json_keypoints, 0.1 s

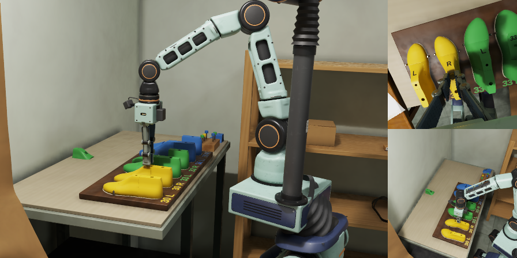R 380 202 116, 0 0 -100, 35 -94 0, 14. Base. Camera -472 1195 507, 55 -81 -22, -82 -57 3
{"arm": {"points": [379.9, 202.0, 235.9, 374.4, 217.8, 115.9, 386.3, 186.0, 116.0]}, "base": [0.0, 0.0, 0.000]}

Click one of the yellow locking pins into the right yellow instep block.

{"arm": {"points": [379.8, 202.0, 235.9, 372.2, 224.0, 115.9, 388.6, 179.8, 116.0]}, "base": [0.0, -0.2, 0.000]}
